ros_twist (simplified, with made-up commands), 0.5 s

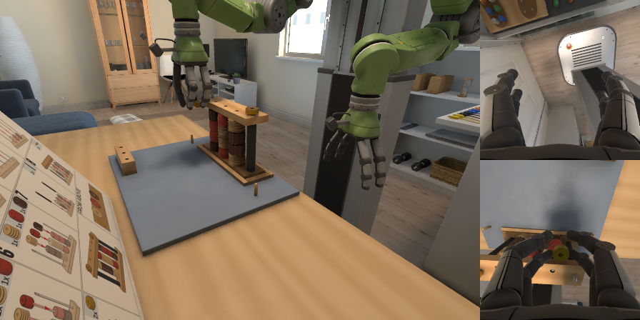R 430 -88 952, 1 1 -100, 10 -99 -1, 20, tips 18 -18 147, 18 18 147, -18 21 147, -18 -20 147. L 141 196 808, 0 0 -100, -26 -97 0, 126, tips 18 74 147, 18 -74 147, -18 -74 147, -18 74 147. Base. Camera 665 528 1095, -47 -77 -43, -85 52 0

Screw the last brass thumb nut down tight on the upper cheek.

right_twist: {linear: {x: -0.010, y: -0.032, z: 0.051}, angular: {x: -0.01, y: 0.00, z: 0.34}}
right_gripper: {position: 0.021}
right_thumb: {thumb_x: 0.000, thumb_y: 0.000, thumb_z: 0.000}
right_index: {index_x: 0.000, index_y: 0.000, index_z: 0.000}
right_middle: {middle_x: 0.000, middle_y: -0.005, middle_z: -0.003}
right_ring: {ring_x: 0.000, ring_y: 0.002, ring_z: -0.001}
left_twist: {linear: {x: 0.000, y: 0.000, z: 0.000}, angular: {x: 0.00, y: 0.00, z: 0.00}}
left_gripper: {position: 0.126}
left_thumb: {thumb_x: 0.000, thumb_y: 0.000, thumb_z: 0.000}
left_index: {index_x: 0.000, index_y: 0.000, index_z: 0.000}
left_middle: {middle_x: 0.000, middle_y: 0.000, middle_z: 0.000}
left_ring: {ring_x: 0.000, ring_y: 0.000, ring_z: 0.000}
cmd_vel: {linear: {x: 0.000, y: 0.000}, angular: {z: 0.000}}
